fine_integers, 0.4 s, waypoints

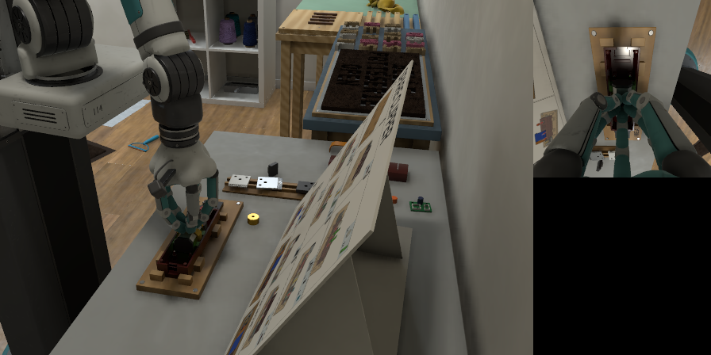R 398 -158 868, 1 0 -100, -69 73 -1, 7, tips 0 -12 148, 12 -5 148, 7 8 146, -7 11 148, -10 -3 146. Base. Camera 770 -791 1364, -30 81 -50, 94 34 0
39792,-15821,86816,-11577,29141,-68,734,0,-1181,14760,1220,-471,14821,653,808,14591,-727,1054,14817,-1001,-297,14604,0,0,0

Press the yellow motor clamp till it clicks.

39678,-15702,85316,-11588,29189,-15,323,0,-1015,14683,539,-148,14426,310,869,14731,-567,830,14696,-748,-298,14717,12,-9,-1
